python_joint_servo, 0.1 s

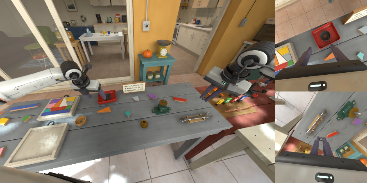R joints 90 48 -81 97 -102 88 -97, 560 -249 161, 31 0 -95, 55 82 17, 16. L joints 67 69 -69 110 -113 79 49, 504 370 79, 34 7 -94, 17 -99 -1, 84. Torso joints 389. Base. Head 13 42. Camera 152 19 505, 73 17 -67, 23 -97 0
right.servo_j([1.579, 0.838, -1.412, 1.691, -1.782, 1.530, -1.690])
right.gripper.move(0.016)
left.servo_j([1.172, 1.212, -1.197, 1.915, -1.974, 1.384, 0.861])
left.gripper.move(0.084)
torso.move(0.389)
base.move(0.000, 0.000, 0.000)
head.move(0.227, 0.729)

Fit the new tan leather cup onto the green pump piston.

right.servo_j([1.581, 0.838, -1.411, 1.692, -1.781, 1.532, -1.689])
right.gripper.move(0.010)
left.servo_j([1.146, 1.388, -1.205, 2.084, -1.923, 1.343, 0.874])
